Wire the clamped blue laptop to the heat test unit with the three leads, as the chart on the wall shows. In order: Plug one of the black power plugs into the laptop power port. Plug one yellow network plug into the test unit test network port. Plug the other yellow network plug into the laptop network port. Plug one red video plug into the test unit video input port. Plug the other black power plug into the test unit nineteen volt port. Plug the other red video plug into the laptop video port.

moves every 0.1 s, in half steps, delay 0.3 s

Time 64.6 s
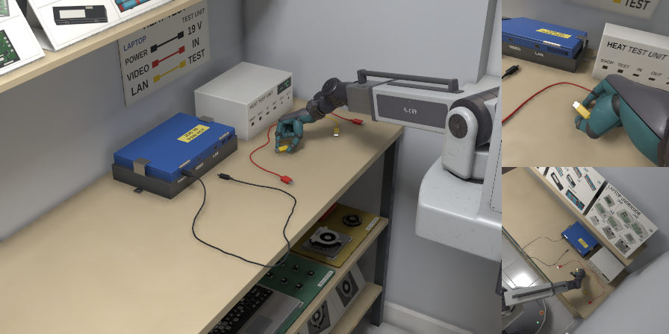C530 R521761728471588464422500563011t515526621i515571622m507533574r492529569l483530560e571711711

R502476503495514506500r500501503
R504482505492522509500m500501503
R505494506488530511500m500501503l500501502
R505506506488534514500m500501503l500501502
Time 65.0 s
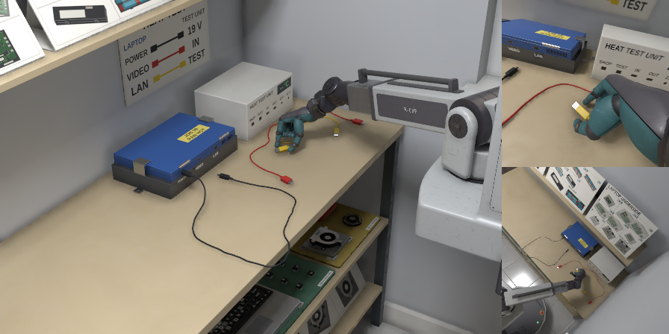C530 R521759728469588464424500565016t515523622i515572623m507534581r492531576l482532568e571710710

R505514504489532516500m500501503
R504516502491530514500
R501518502493524510500
R497526500496514505500
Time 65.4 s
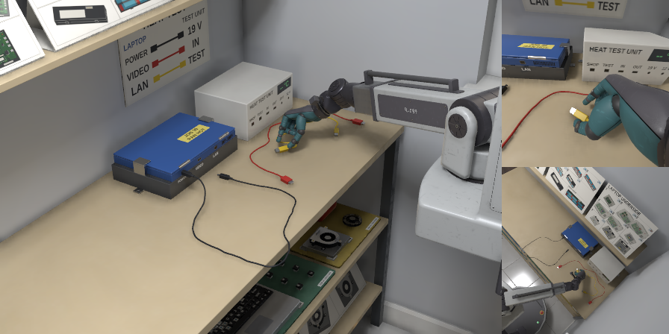C530 R521757729454582465439500579016t515523622i515572623m506536584r491531578l482532570e575711706

R497526500
hold
R498506501
Rt497499500
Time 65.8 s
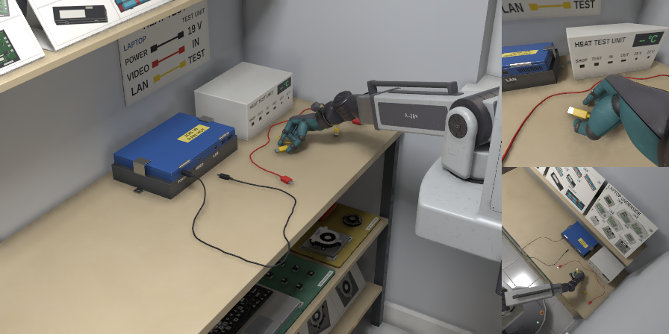C530 R521761730442576470454500589016t515523622i515572623m506536586r491531578l482532570e577716701

hold
R497504500t497502500i500493499
R494500499t497505500i500491499
R494498499t497508500
Rt498504500i500498500
Rt499504500i500499500
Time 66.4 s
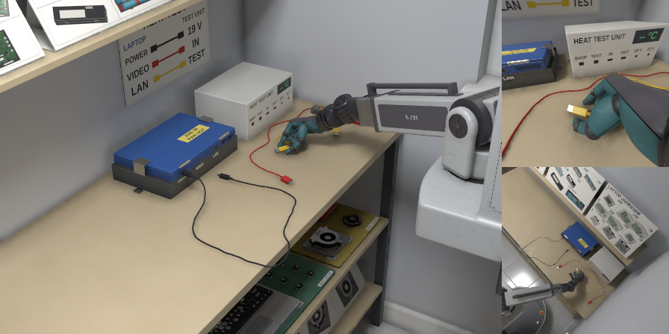C530 R522762730442576470454500589015t517524622i515571623m506536586r491531578l482532570e577718701

Rt499504500i500499500
Rt501512497i502490498m500500499r500500498l500500499
Rt502525490i504475492m500498496r500499496l501499497
Rt502521491i504479493l502499496
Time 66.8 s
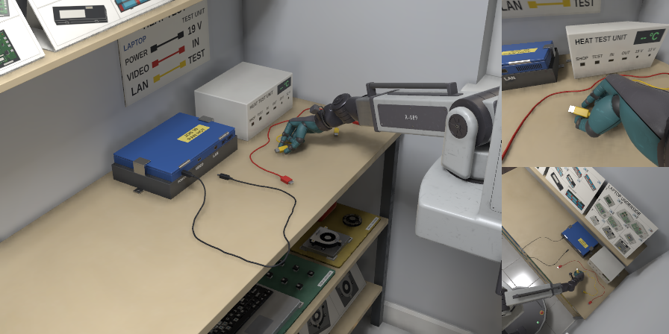C530 R521762729442576470454500589006t516529622i515564622m506536586r491531578l482532570e577717701

Rt500511496i502487497m500498496r500499496l502500496
Rt502516494i503481494m500498496r500499496l502500496
R498494501t502518492i502478492m500499496r500499496l501499496
R498476501t503520491m500499496r500499496l500499496
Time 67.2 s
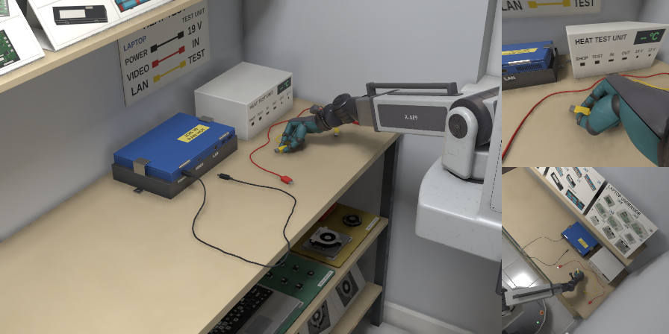C530 R521762729442576470454500589000t516536621i517560622m506535583r492531575l483531567e577717701

R498462501498504501500t503523490i501475490m500499496r500499496l500499496
R500462503498514501500t505524490i498474489m500499496r500499496
R498466504500524500500t507524490m500499496r500499496l501500498
R498468507500532500500t508526489m500499496r500500496l500501498
